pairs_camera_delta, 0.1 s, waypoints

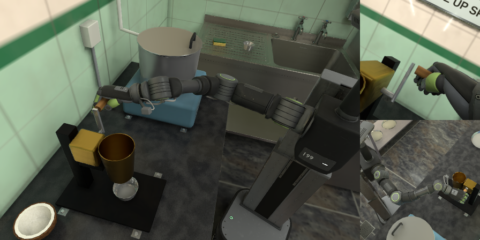R -263 -28 720, -64 67 38, -77 -58 -26, 0, tips 18 56 108, 29 58 112, 6 51 114, -11 50 110, -28 57 99. Camera 781, 9 -72 -69

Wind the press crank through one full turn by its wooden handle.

position x=+5 y=+1 z=-4 rotation rx=+0.0 ry=-0.3 rz=-0.5 thumb thumb_x=+7 thumb_y=+31 thumb_z=-24 index index_x=-7 index_y=-15 index_z=-6 middle middle_x=-1 middle_y=-11 middle_z=-6 ring ring_x=+0 ring_y=-1 ring_z=+0 little little_x=+0 little_y=+1 little_z=+0
